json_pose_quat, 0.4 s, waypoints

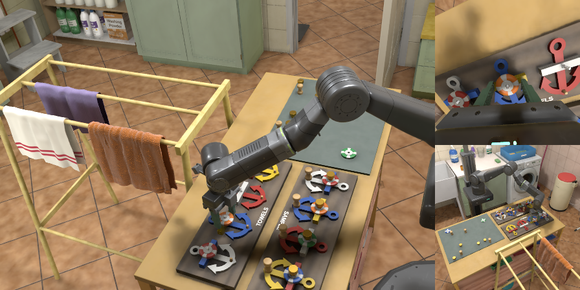R 687 308 49, 0 0 -100, -25 -97 0, 58. Base. Camera 199 1127 1109, 39 -67 -64, -90 -41 -12
{"arm": {"position": [0.687, 0.308, 0.049], "rotation": [0.002, -0.992, 0.124, 0.002], "gripper": 0.058}, "base": [0.000, 0.000, 0.000]}

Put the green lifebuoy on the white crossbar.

{"arm": {"position": [0.687, 0.308, 0.058], "rotation": [0.000, -0.992, 0.124, 0.001]}}
